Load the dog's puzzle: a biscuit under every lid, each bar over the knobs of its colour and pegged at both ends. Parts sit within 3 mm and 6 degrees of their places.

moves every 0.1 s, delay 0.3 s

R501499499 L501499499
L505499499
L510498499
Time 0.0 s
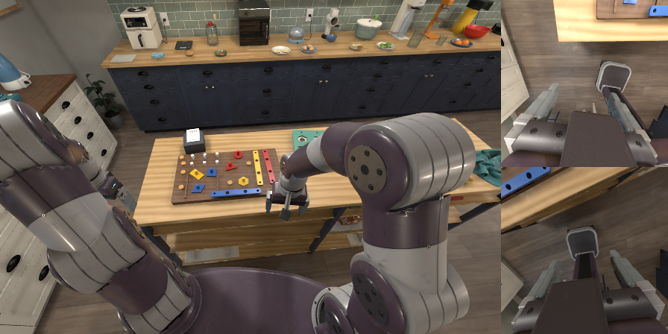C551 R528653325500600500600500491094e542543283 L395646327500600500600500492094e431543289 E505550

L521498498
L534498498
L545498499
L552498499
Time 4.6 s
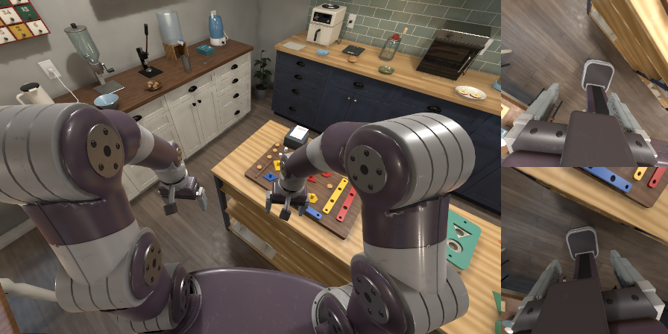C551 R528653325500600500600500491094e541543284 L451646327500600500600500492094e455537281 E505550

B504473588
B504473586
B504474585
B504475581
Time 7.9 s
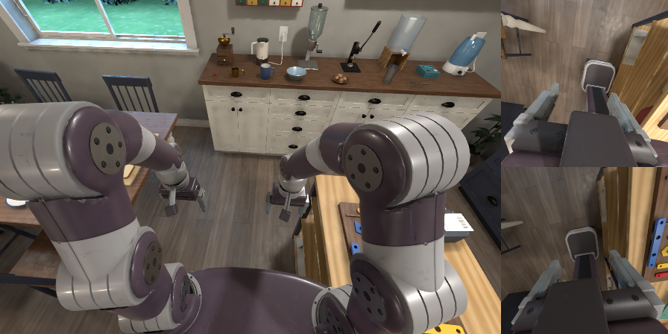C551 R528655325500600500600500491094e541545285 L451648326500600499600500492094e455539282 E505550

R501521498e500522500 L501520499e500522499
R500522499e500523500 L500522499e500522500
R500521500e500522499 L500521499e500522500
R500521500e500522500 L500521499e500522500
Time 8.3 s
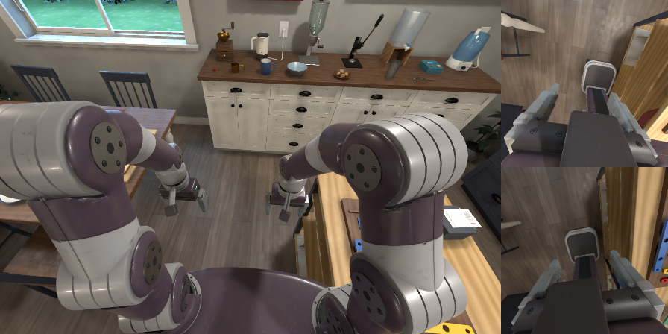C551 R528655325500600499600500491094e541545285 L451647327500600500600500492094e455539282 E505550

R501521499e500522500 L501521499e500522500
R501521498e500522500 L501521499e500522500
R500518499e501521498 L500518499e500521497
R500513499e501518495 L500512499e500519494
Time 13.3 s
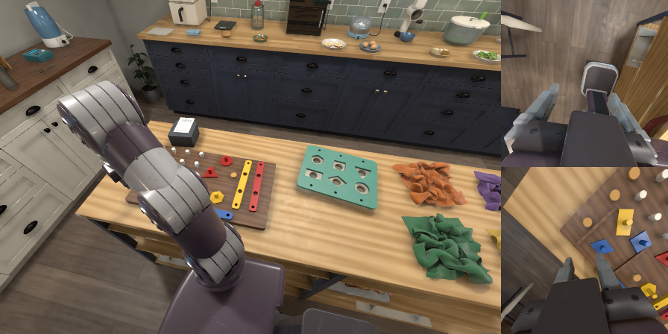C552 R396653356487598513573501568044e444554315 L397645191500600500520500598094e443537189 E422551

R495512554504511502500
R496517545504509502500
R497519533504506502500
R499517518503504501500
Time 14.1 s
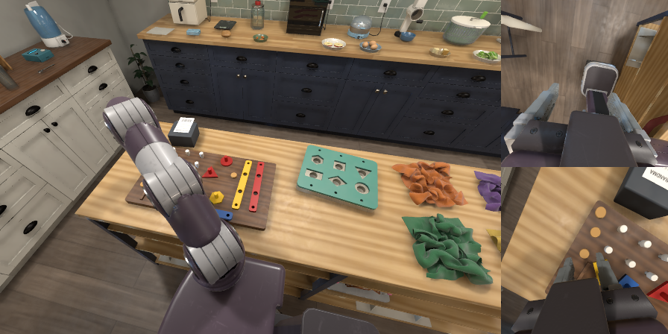C552 R393663392487596523587500549044e439573333 L397645191500600500520500598094e443536189 E422551

hold
hold
hold
R501498498
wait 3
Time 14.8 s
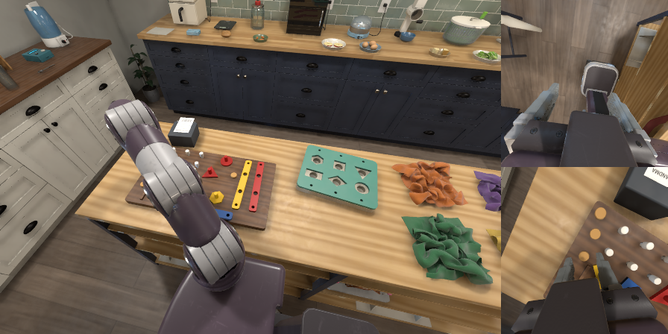C552 R393664392487596524587500549044e439573333 L397645191500600500520500598094e443537189 E422551

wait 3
R500502499
R500507499
R499513498
R497518498
R497522498
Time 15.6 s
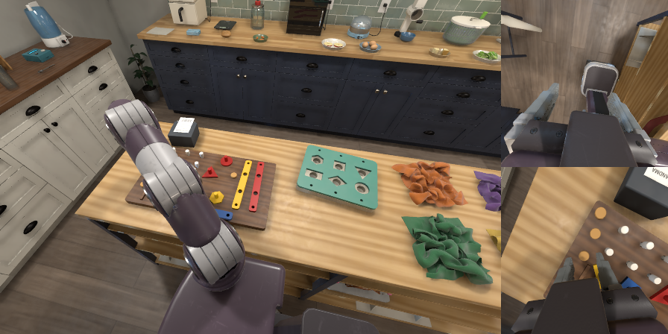C552 R392665392487596524587500549044e438574333 L397645191500600500520500598094e443537189 E422551

R499522499
R500519499
R501517499
R501512498
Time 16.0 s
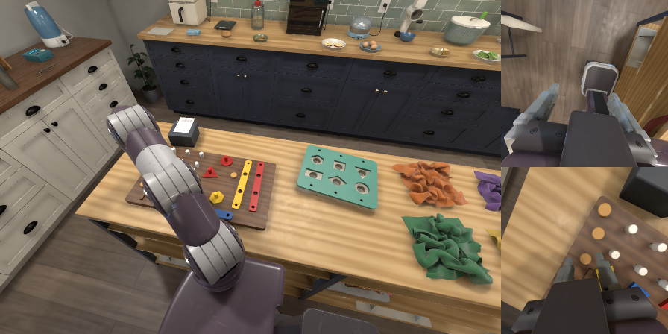C552 R391674392487596524587500549044e436580335 L397645191500600500520500598094e443537189 E422551

R501507499
R500501499
hold
hold
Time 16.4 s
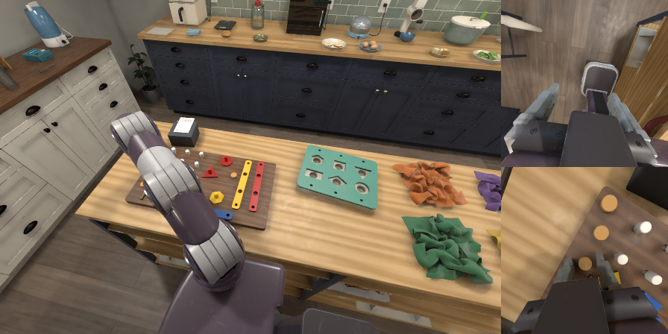C552 R391680391487596524587500549044e435583336 L397645191500600500520500598094e443536189 E422551

R501499499500500501500
hold
hold
R500498499500500500478
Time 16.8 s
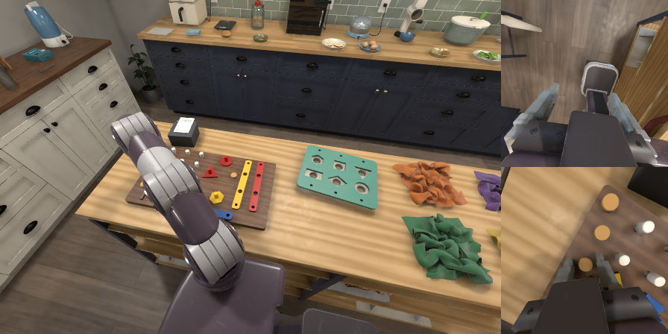C552 R391681392487596524587500549044e435583336 L397645191500600500520500598094e443536189 E422551

hold
hold
hold
hold
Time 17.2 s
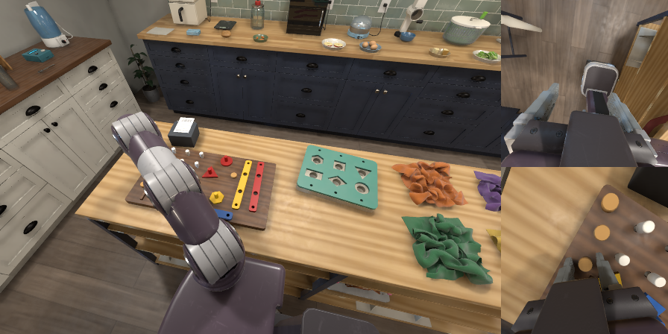C552 R391681392486596524587500549026e435583336 L397645191500600500520500598094e443536189 E422551

hold
R501492499
R502485499
R508473500501501500500
R517466500500503500500
R531464501500506500500
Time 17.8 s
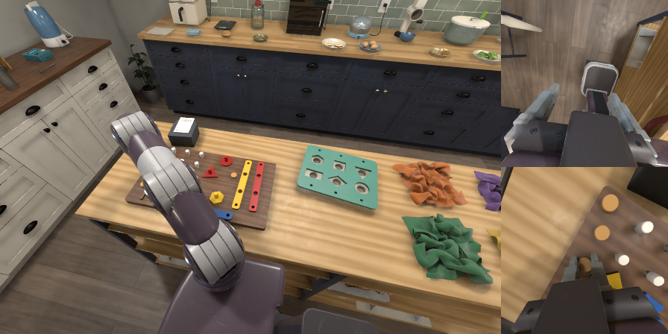C552 R391678392486596524587500549025e436581336 L397645191500600500520500598094e443536189 E422551

R544470501500508500500
R552478501500509499500
R556485502499510499500
R557491502499510499500
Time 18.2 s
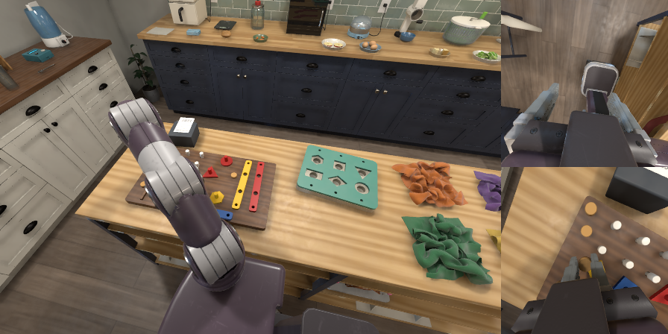C552 R403665392487596526591501542025e444569333 L397645191500600500520500598094e443537189 E422551

R558494502500510499500
R559496501500511499500
R559498501500511499500
R559499502500510499500
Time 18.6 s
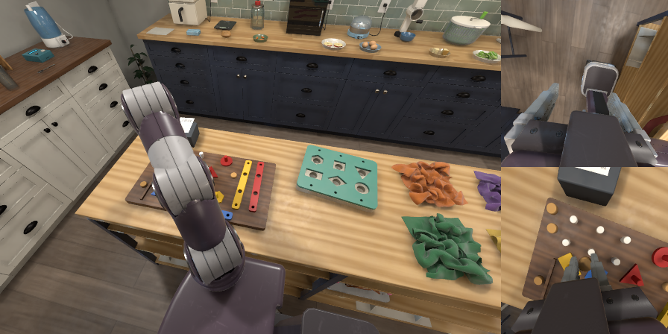C552 R425661394491596527596501530025e455561331 L397645191500600500520500598094e443537189 E422551

R559500502500510499500
R558500502500511500500
R559499501500511500500
R559499501500511499500
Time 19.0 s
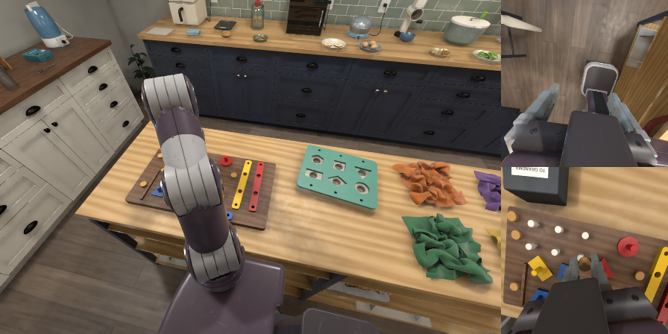C552 R449660395495596528599500515025e466557331 L397645191500600500520500598094e443537189 E422551

R559499501500511499500
R558500501500510499500
R559500501500510499500
R559500502500511499500
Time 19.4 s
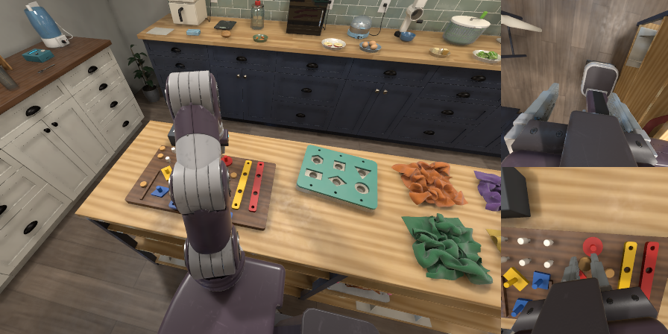C552 R472660396499596528600501500025e477556331 L397645191500600500520500598094e442537189 E422551

R559499501500511499500
R559499501500511499500
R559499501500511499500
R559500501500511499500
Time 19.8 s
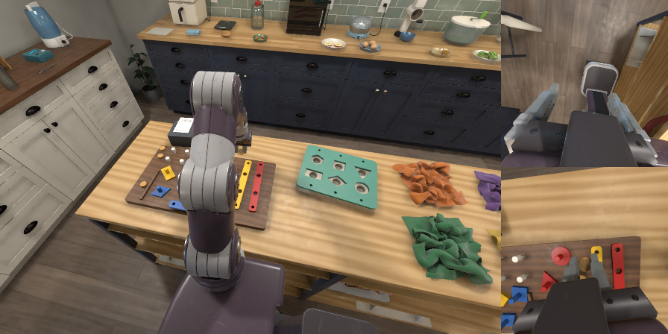C552 R496660397504596528599501485025e488556332 L397645191500600500520500598094e442537189 E422551

R558500501500510499500
R558499501500510499500
R559499501500511499500
R559500501500511499500
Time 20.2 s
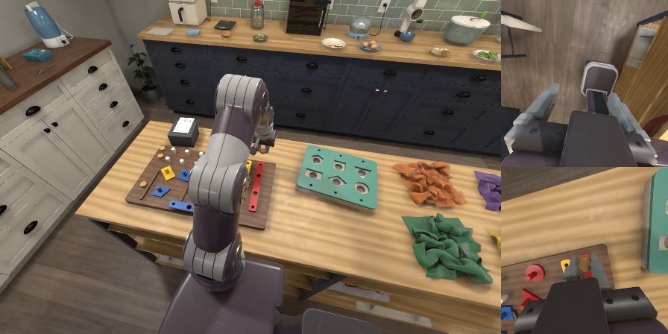C552 R520660398508596527596500471025e499560333 L397645191500600500520500598094e442537189 E422551

R558500501500511499500
R558500501500511499500
R557501501501510499500
R558503501501510499500
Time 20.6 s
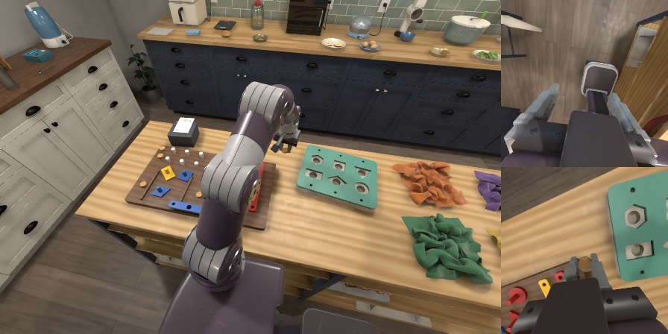C552 R544660399512596525590500457025e511565335 L397645191500600500520500598094e442537189 E422551

R556504500500510499500
R549505500500509499500
R540507500500508499500
R526508500501505499500
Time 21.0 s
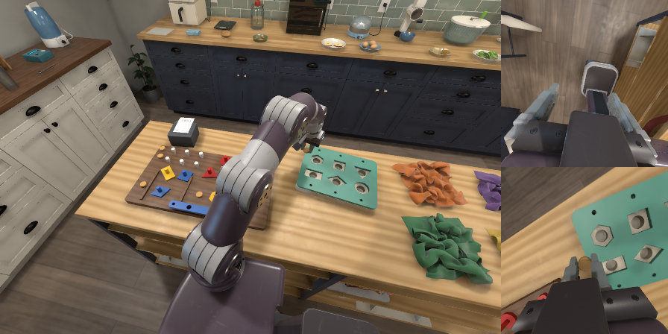C552 R567662400515596523583500445025e522576336 L397645191500600500520500598094e442537189 E422551

R514508500501503499500
R505505500
hold
hold
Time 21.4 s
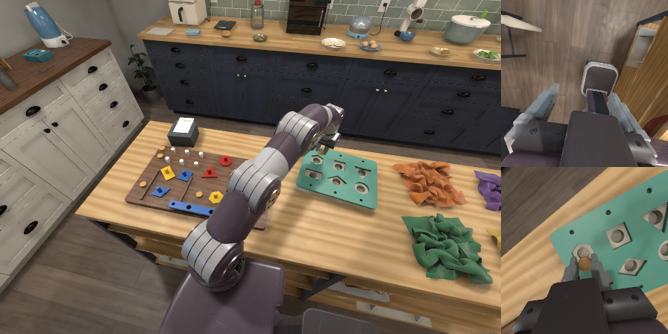C552 R579665400517596522579500438025e528585337 L396645190500600500520500598094e442537189 E422551

hold
hold
hold
R498499500
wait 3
R499498499
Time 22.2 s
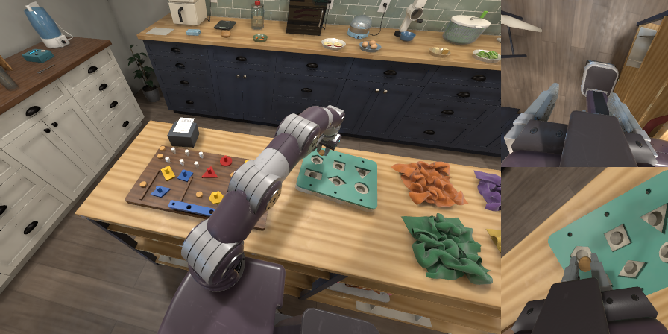C552 R579666401518596522578500438025e528586337 L396645191500600500520500598094e442537189 E422551

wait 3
R498503500
R497508501
R495515503
R494519504
R496521503
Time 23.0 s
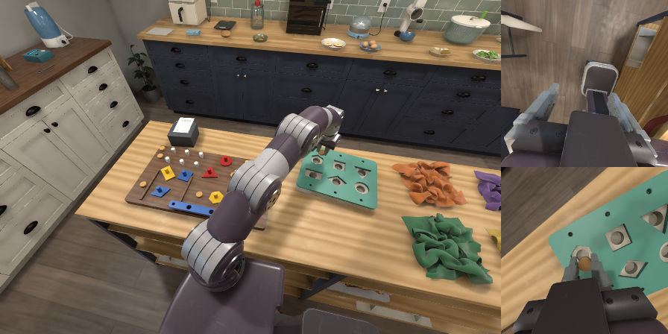C552 R579667401517596522578500438025e528587338 L396645191500600500520500598094e442537189 E422551

R498518501
R499513499
R499507499
R499503499
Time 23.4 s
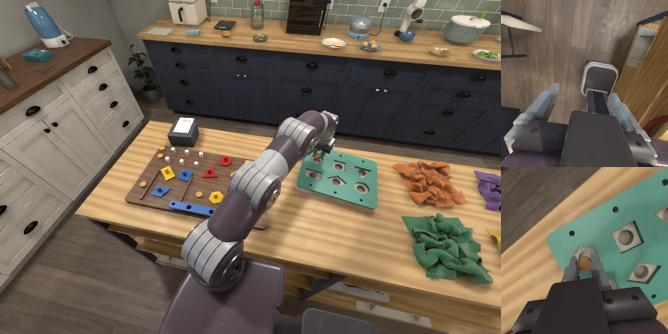C552 R577675402517596522578500438025e529592340 L397645190500600500520500598094e442537189 E422551

hold
hold
R500499499500500500519
hold
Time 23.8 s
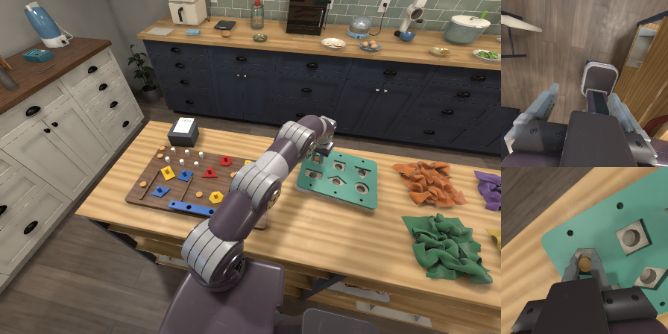C552 R577678402518596522578500438025e529593340 L396645190500600500520500598094e442537189 E422551

hold
R499498499
hold
hold
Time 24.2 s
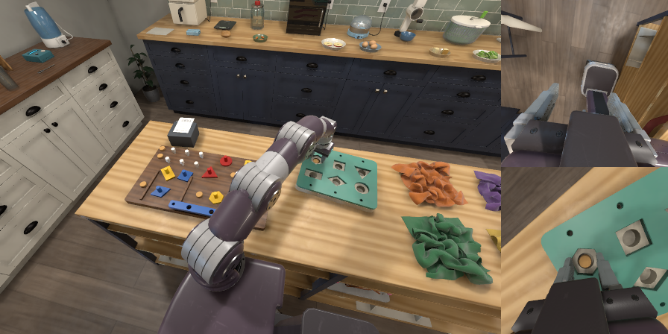C552 R577678402517596522578500438044e529594340 L396645191500600500520500598094e442537189 E422551

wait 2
R498493499
R496486500500499500500
R487477501500498500500
R477471502500496500500
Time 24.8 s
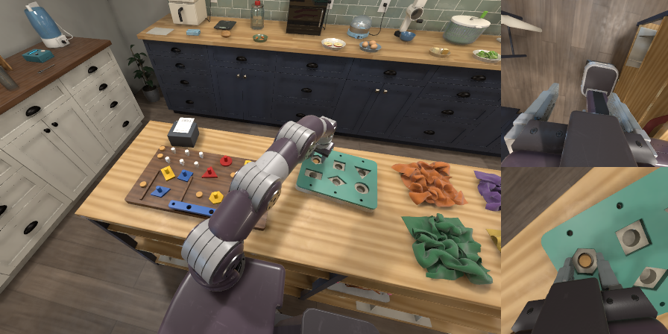C552 R577678402517596522578500438044e529593340 L396645190500600500520500598094e442537189 E422551

R463472503501493499500
R453477504501491499500
R446484505501491500500
R445489506500490500500 L499500499
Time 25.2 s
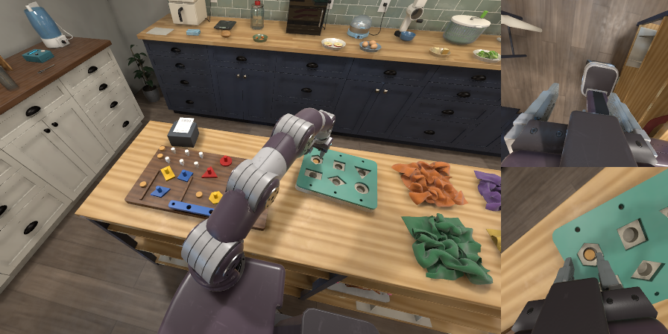C552 R571669403517596523581500441044e523582339 L396645190500600500520500598094e442537189 E422551

R444493506500490500500
R444495505501490500500
R443497505501490500500
R443498505501489500500
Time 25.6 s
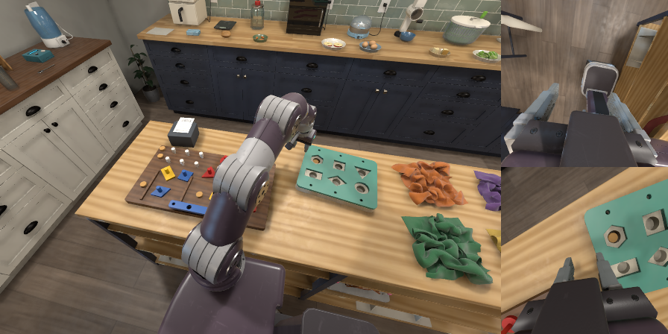C552 R550663405515595527588499453044e512571338 L397645190500600500520500598094e442537189 E422551

R443500506501489501500e475489504 Le500501500
R443500506501490501500
R444500505501490501500
R444499505501490500500
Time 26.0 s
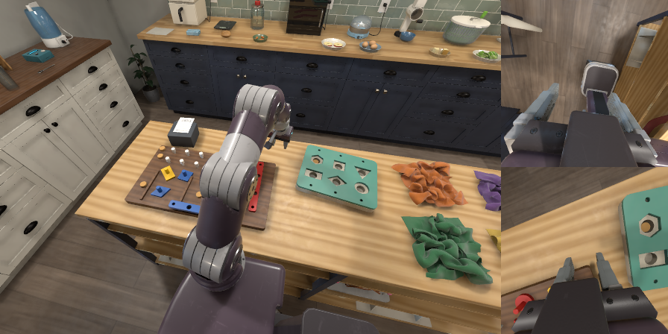C552 R526662408512595530594499466044e501565338 L397645190500600500520500598094e442537189 E422551

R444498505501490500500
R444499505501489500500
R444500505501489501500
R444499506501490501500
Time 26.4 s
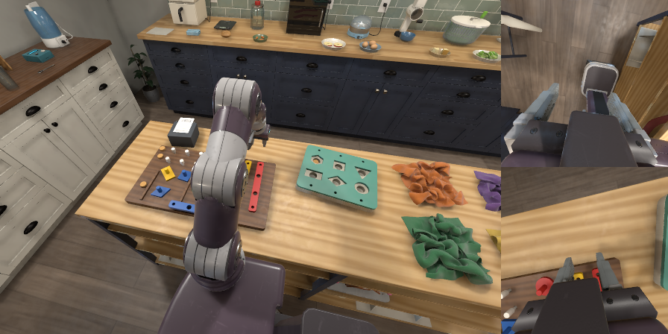C552 R503662410508594533598499480044e490563339 L397645190500600500520500598094e442537189 E422551

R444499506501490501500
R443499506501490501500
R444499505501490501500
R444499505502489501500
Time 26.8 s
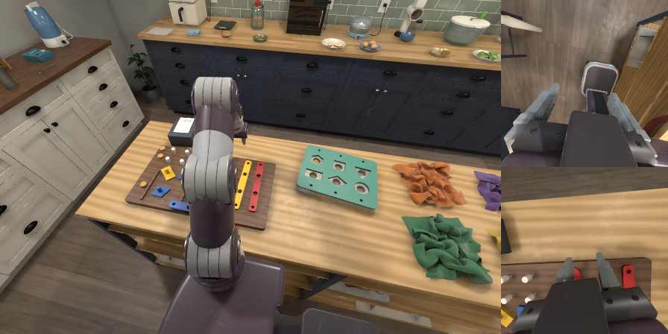C552 R480662412503594534600499495044e479563340 L397645190500600500520500598094e443537189 E422551

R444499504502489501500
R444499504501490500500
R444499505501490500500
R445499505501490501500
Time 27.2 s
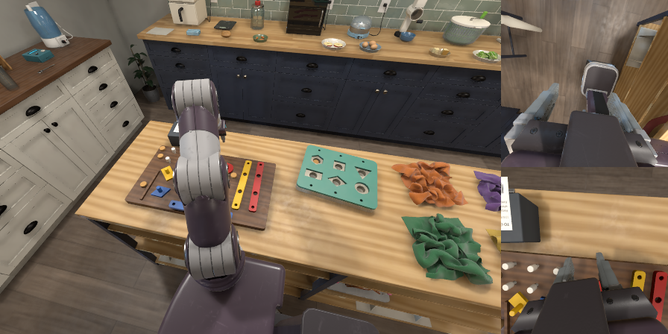C552 R457662415497593536600500509044e469566341 L397645190500600500520500598094e443537189 E422551

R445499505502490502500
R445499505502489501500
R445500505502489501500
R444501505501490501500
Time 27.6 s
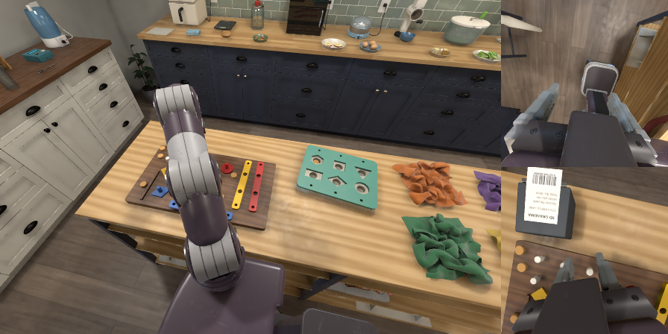C552 R434662417492593536597499523044e458571342 L397645191500600500520500598094e443537189 E422551

R444503504501490501500
R446505504502490501500
R455507503502491502500
R464509503501493502500
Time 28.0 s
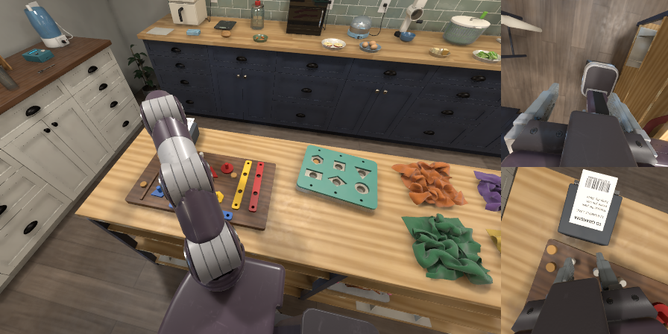C552 R411663419486592536593499537044e447581344 L397645191500600500520500598094e443537189 E422551

R478509502501496501500
R489509501501498501500
R496504500
hold
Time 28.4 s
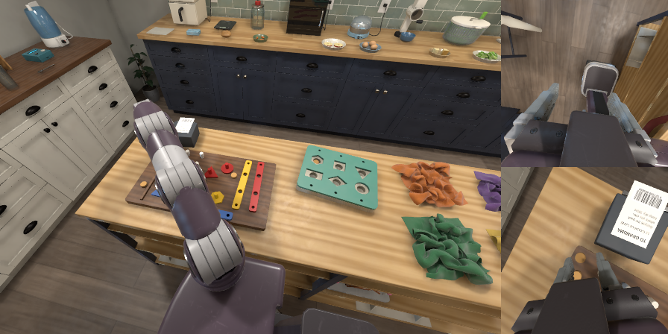C552 R393666420481592535588500548044e440593345 L397645190500600500520500598094e443537189 E422551

hold
R501499499
hold
hold
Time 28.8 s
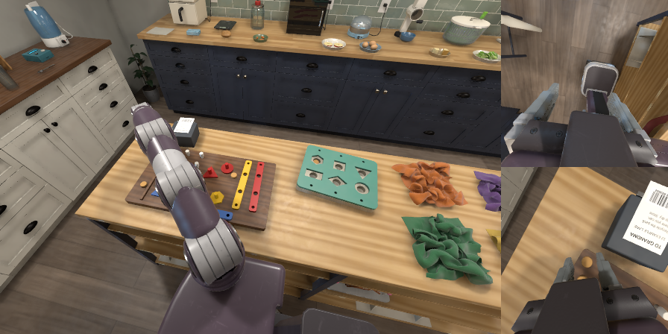C552 R391668421480591536587500549044e440595345 L397645190500600500520500598094e443537189 E422551

R502498499
R503498498
hold
hold
hold
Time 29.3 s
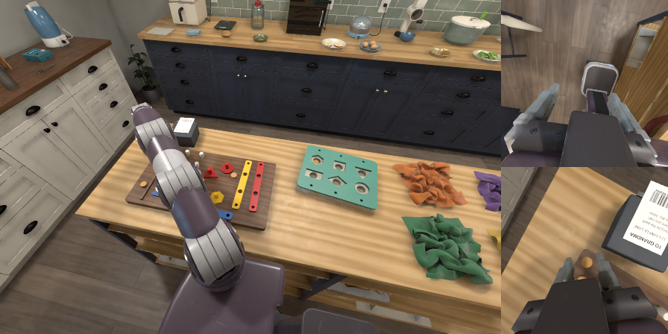C552 R392669421480591536587500549044e440594345 L397645190500600500520500598094e443537189 E422551

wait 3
R501502499
R501507499
R500514498
R500519498500499500500
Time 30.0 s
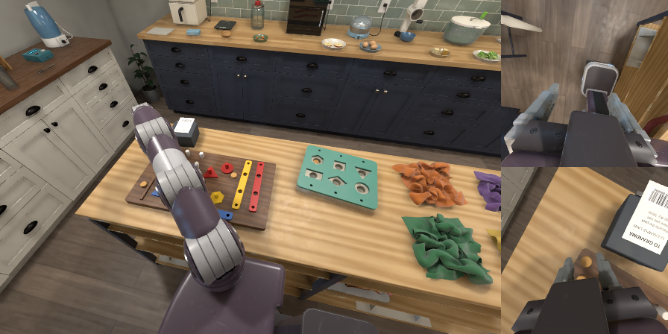C552 R392669421480591536587500549044e440594345 L397645190500600500520500598094e443537189 E422551

R500519498
R501517499
R501511499
R501507499
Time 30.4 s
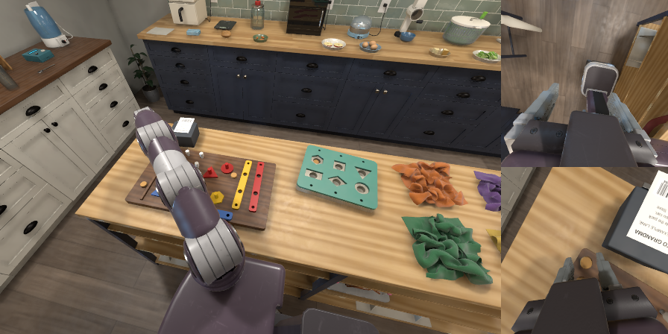C552 R392676420480592535587500549044e439599346 L397645190500600500520500598094e443537189 E422551

hold
hold
hold
hold
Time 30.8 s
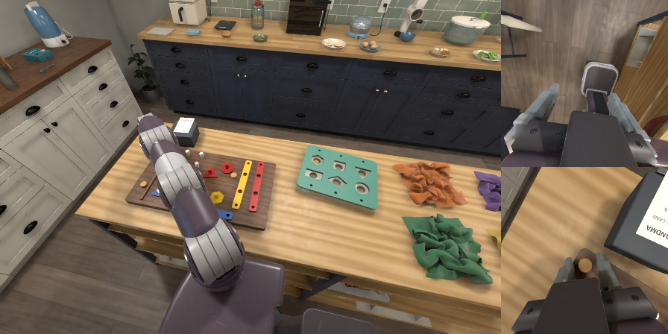C552 R392680420480591535587500549044e439602347 L397645190500600500520500598094e443537189 E422551

R501499499500500500478
hold
hold
hold
hold
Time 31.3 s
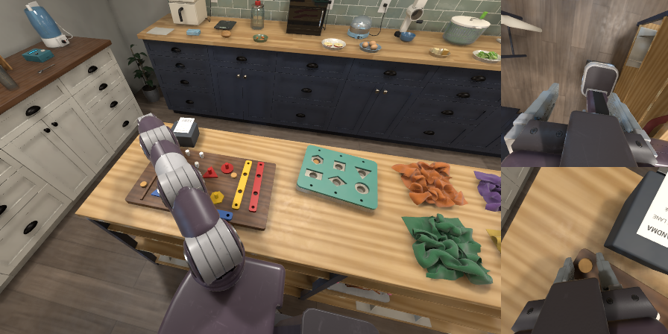C552 R392680420480591535587500549026e439602347 L397645190500600500520500598094e443537189 E422551

hold
R501492498
R502484498
R508473498500502500500
R517465497500504500500
R532464495500507500500
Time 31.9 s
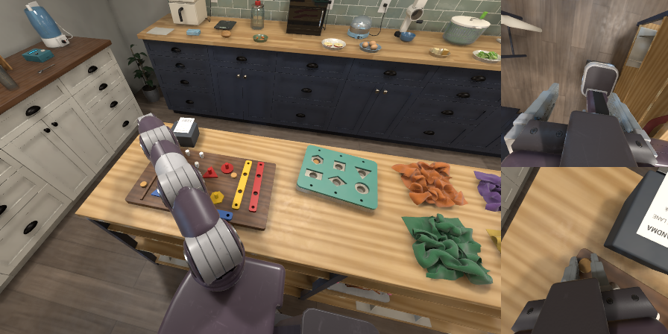C552 R392679420480591535587500549025e439599346 L397645190500600500520500598094e443537189 E422551

R545470494500510500500
R554478493499513499500
R557485492499513499500
R558490492499514499500
